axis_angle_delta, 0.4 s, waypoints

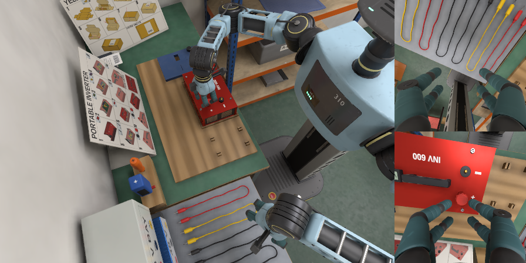R 412 -249 132, 0 0 -100, -14 99 0, 28, tips 18 -22 131, 19 22 131, -19 21 131, -19 -21 131. L 419 242 183, 0 0 -100, 43 -90 0, 66, tips 18 41 131, 19 -41 131, -19 -41 131, -19 41 131. Base. Camera 578 235 896, -10 -43 -90, -93 36 -6

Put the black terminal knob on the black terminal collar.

right position: -0.9 -6.2 0.7; rotation: 0.00 0.00 1.00 29.4; gripper: 0.4; thumb: 0.0 1.3 -0.4; index: 0.0 -2.1 -0.7; middle: 0.0 -2.1 -0.7; ring: 0.0 2.1 -0.7
left position: 0.0 0.0 0.0; gripper: 6.6; thumb: 0.0 0.1 0.0; index: 0.0 0.0 0.0; middle: 0.0 0.0 0.0; ring: 0.0 0.0 0.0
base: 0.0 0.0 0.0
